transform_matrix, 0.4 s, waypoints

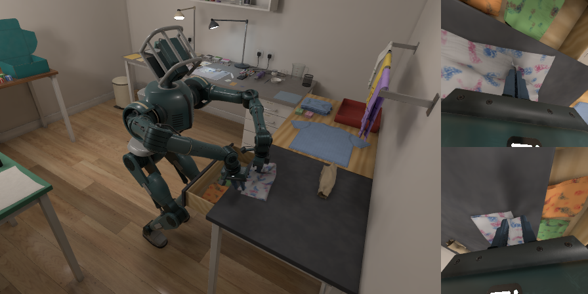R 510 -106 791, 21 28 -94, -96 -12 -25, 26. L 533 66 784, -2 20 -98, -17 96 20, 2. Base. Camera 826 -914 1592, -39 73 -57, 86 51 6
right matrix: 0.180 -0.961 0.211 0.510 -0.954 -0.118 0.276 -0.106 -0.240 -0.251 -0.938 0.791; gripper: 0.026
left matrix: -0.986 -0.166 -0.021 0.533 -0.167 0.965 0.204 0.066 -0.013 0.204 -0.979 0.784; gripper: 0.002
base: 0.000 0.000 0.000

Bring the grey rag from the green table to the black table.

right matrix: 0.181 -0.966 0.185 0.508 -0.945 -0.119 0.306 -0.105 -0.273 -0.230 -0.934 0.799
left matrix: -0.981 -0.191 -0.025 0.534 -0.192 0.964 0.184 0.066 -0.011 0.186 -0.983 0.786; gripper: 0.000
